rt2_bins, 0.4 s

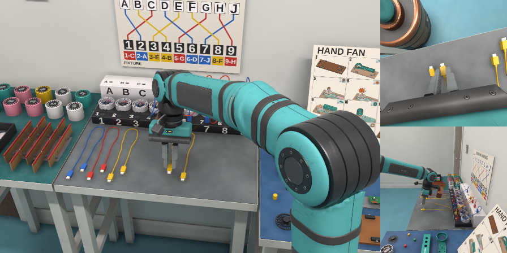R 663 16 849, -20 15 -97, 60 80 0, 13. Base. Camera -111 387 1607, 70 -39 -59, -49 -87 0

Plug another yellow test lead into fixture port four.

0 164 119 136 95 85 131 255 128 128 128
